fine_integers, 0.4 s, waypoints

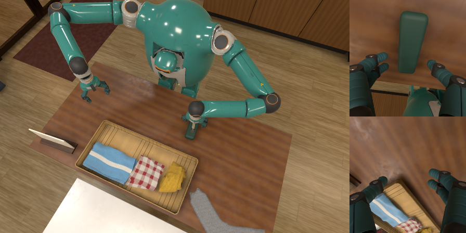R 411 -271 965, -1 0 -100, -87 49 1, 79, tips 0 -49 146, 12 48 147, -12 48 146. L 302 232 872, -19 -2 -98, 17 -99 -1, 75, tips 0 47 145, 12 -46 147, -12 -46 147. Base. Camera 766 326 1878, -40 -18 -90, -41 91 0
41051,-27137,96463,15752,-27101,-51,7920,0,-4866,14553,1152,4776,14660,-1151,4751,14639,30193,23243,87218,31103,2618,-3011,7518,0,4662,14537,1151,-4579,14654,-1151,-4553,14654,0,0,0

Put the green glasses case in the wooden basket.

41021,-27128,96476,15753,-27098,-53,7981,0,-4899,14552,1152,4814,14659,-1152,4789,14638,29803,22648,84896,31230,1640,-3161,7441,0,4563,14536,1151,-4480,14654,-1152,-4454,14654,0,-1,0
